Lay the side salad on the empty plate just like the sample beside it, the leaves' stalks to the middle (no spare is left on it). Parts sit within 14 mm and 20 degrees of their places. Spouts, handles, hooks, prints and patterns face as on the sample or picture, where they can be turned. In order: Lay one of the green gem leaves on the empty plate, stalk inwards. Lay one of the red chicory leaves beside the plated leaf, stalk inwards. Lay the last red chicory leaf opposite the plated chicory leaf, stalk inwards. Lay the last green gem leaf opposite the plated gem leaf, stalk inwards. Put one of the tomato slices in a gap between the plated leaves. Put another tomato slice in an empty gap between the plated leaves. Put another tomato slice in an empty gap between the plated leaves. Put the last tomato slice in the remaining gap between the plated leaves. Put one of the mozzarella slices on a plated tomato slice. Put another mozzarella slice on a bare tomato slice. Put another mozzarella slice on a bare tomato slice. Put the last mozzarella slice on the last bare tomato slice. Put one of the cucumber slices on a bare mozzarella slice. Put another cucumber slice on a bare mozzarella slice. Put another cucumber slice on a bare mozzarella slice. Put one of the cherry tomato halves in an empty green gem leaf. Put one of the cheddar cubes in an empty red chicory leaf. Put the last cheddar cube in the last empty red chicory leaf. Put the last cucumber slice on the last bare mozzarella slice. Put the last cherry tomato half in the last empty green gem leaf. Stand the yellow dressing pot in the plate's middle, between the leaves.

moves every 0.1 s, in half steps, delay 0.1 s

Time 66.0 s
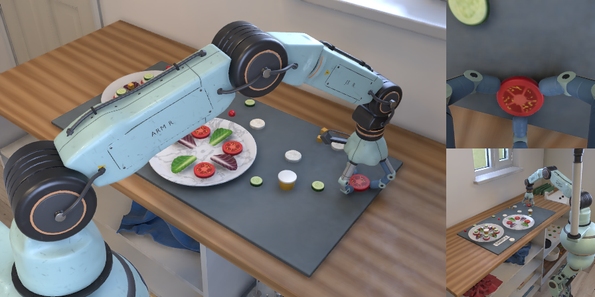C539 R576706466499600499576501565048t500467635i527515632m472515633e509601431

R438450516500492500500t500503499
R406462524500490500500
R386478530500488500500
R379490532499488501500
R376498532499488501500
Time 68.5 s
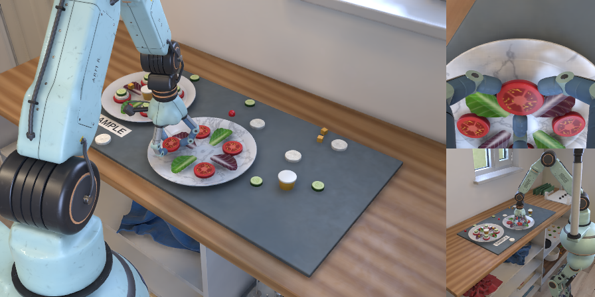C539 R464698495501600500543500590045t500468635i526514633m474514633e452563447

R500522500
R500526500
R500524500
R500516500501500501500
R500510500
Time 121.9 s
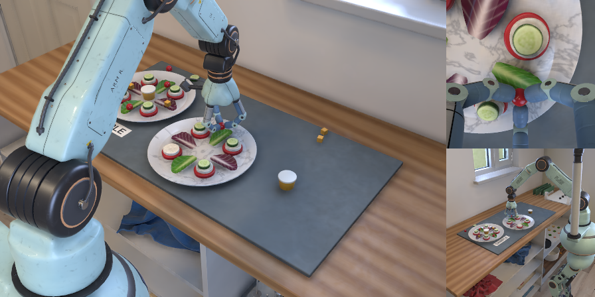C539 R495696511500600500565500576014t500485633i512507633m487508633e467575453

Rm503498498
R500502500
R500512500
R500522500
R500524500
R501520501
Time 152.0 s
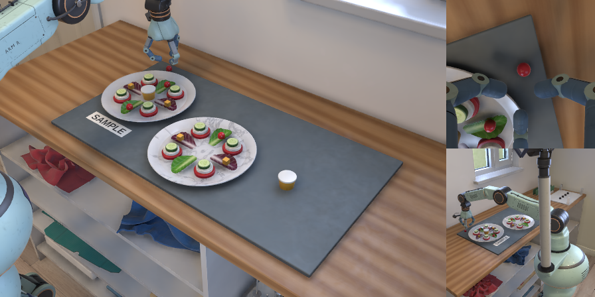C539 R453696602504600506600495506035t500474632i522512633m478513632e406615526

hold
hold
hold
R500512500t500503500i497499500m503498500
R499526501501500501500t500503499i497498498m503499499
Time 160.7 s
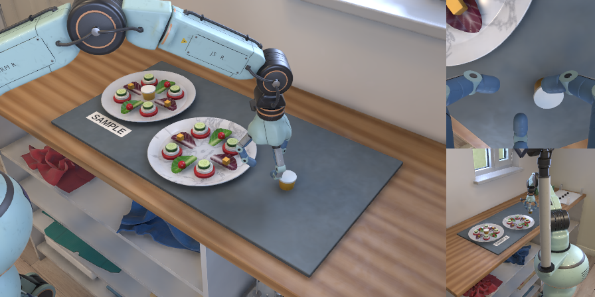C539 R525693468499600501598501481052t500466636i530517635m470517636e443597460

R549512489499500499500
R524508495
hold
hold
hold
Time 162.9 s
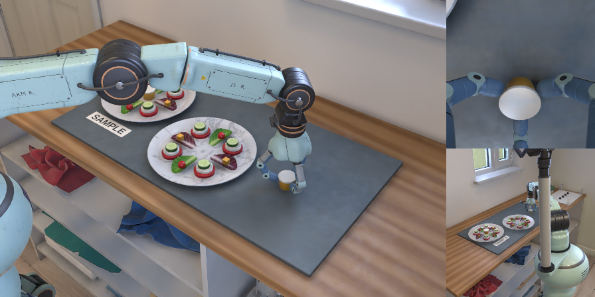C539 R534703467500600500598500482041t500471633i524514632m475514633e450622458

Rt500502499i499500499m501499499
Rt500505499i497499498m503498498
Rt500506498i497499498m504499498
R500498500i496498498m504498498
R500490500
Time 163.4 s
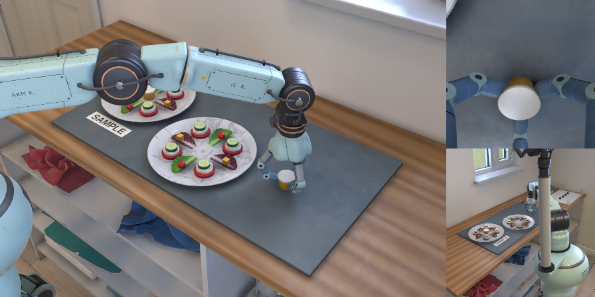C539 R534703467500600500598500482036t500473633i522513632m478513632e450622458

R499480501t500502499
R490464505
R478450512
R451450531
R423462546
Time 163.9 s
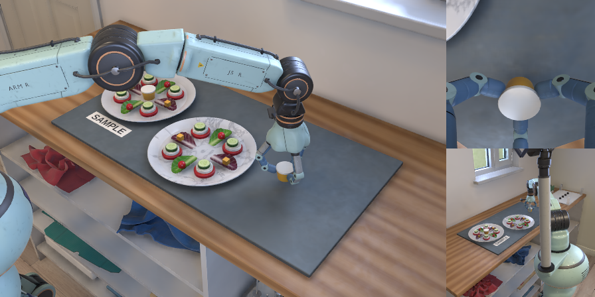C539 R532696468500600500598500481036t500473632i522513632m478513632e448612459

R404478555
R393490561
R390498564
R389500565
R394504559
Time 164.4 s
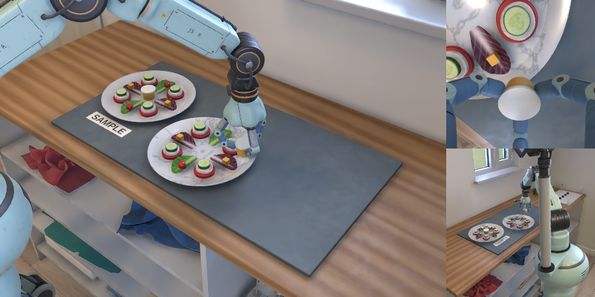C539 R506690484501600500598499481036t500473632i522513632m478513632e433582469

R401508555
R428516542
R457524525
R481522512
R494510503
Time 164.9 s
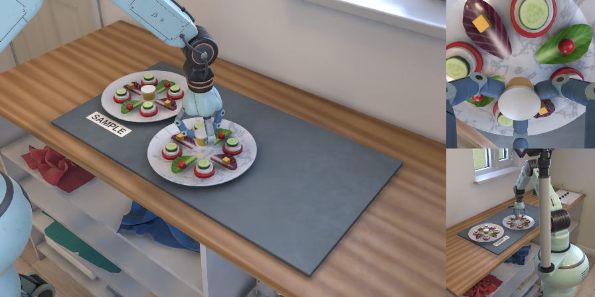C539 R485693496501600499598499481036t500473632i522513632m478513632e422572476

R500500500501500501500
hold
R500500500
R500510500
R500522500
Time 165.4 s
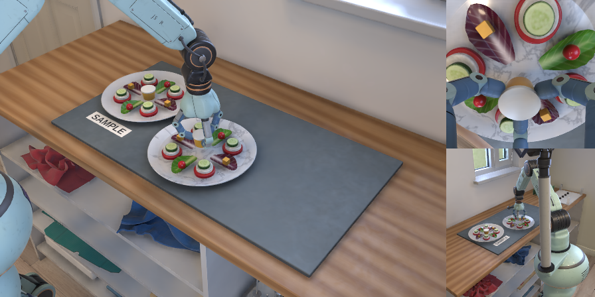C539 R483694497500600500598500481036t500473632i522513632m478513632e423572476

R500526500
R500524500
R500518500t500503499i497499499m504499498
R500512500
hold
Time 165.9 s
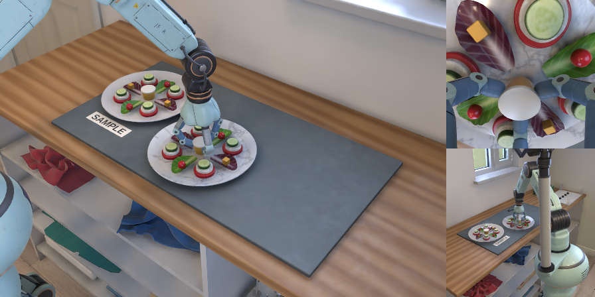C539 R483700497500600500598500481036t500473632i522513632m478513632e425575477

hold
R500500500
hold
Rt500502499
R500498500t500501500i499499500m501499500
Rt500499500i501500500m499500500
R500496500t500497500i502501500m498501500
Rt500495500i504503500m496503500
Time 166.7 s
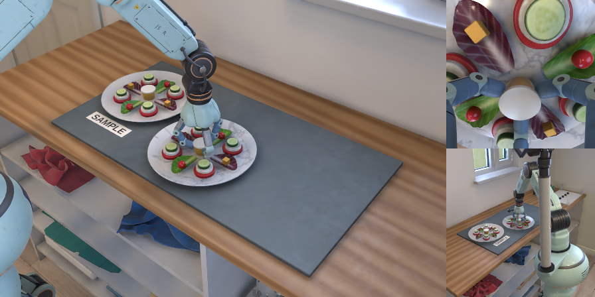C539 R483701497500600500598500481037t500472633i523513633m477513633e425576477

Rt500492506i513508511m487508511
R500498500t500482513i522513514m478513514
R500488500t500480513i519510512m481510512
R500474500
R499454499
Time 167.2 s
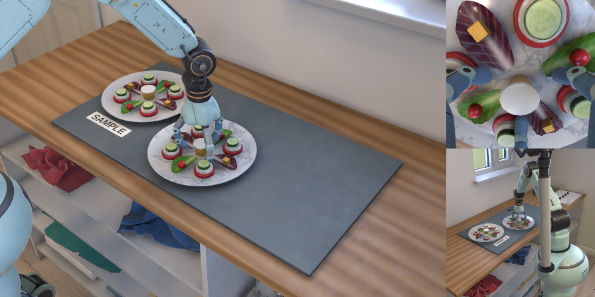C539 R483699497500600500598500481083t500452646i543526646m457526646e425575477

R497434500
R499412504t500498499
R497396509
R492390520t500499500
R488396533
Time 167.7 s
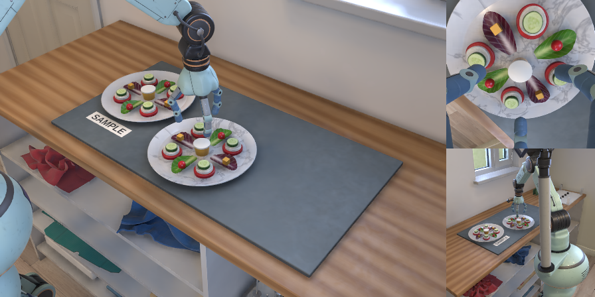C539 R482676498500600500598500481089t500447647i545526647m455526647e416565474

R482428551
R476464569
R478486567
R483498550
R491502527
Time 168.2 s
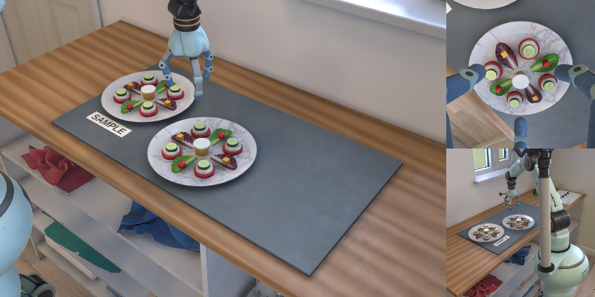C539 R478663512500600500598500481089t500447647i545526647m455526647e408560477

R497502509
R500500500
hold
hold
hold
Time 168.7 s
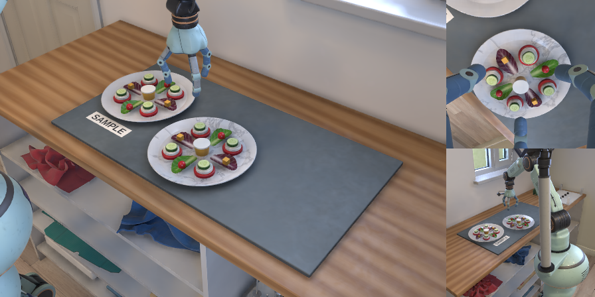C539 R476663516500600500598500481089t500447647i545526647m455526647e408560479

hold
hold
hold
hold
hold
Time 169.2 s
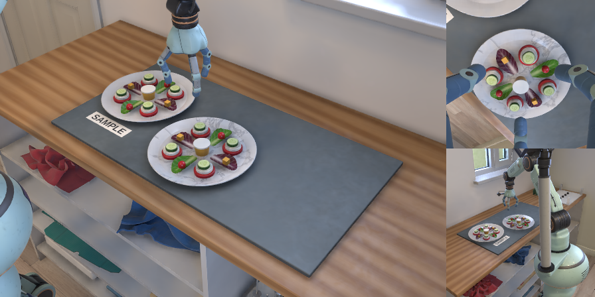C539 R476663515500600500598500481089t500447647i545526647m455526647e408560479

done
